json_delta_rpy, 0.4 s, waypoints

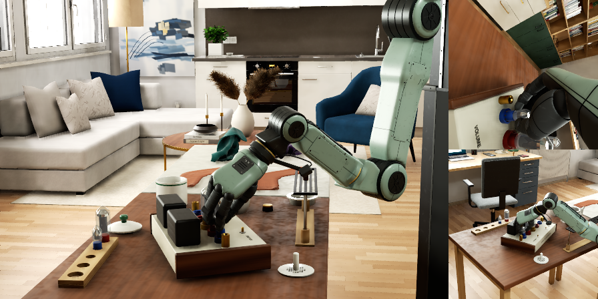R 608 16 112, 18 -45 -87, 92 40 -1, 13, tips 16 39 148, 31 70 150, 7 73 150, -13 52 67. Base. Camera 1220 1371 548, -41 -89 -18, -91 42 -1

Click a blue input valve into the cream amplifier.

{"arm": {"position": {"x": -1.8, "y": -1.1, "z": -17.3}, "rotation": {"roll": 0.0, "pitch": 0.7, "yaw": 0.1}, "grip": 0.01, "thumb": {"thumb_x": 6.9, "thumb_y": 29.4, "thumb_z": -10.7}, "index": {"index_x": -3.1, "index_y": -15.7, "index_z": -5.8}, "middle": {"middle_x": 0.3, "middle_y": -15.1, "middle_z": -6.0}, "ring": {"ring_x": 0.0, "ring_y": -0.8, "ring_z": 0.3}}, "base": {"forward": 0.4, "left": 0.0, "turn_left": 0.0}}
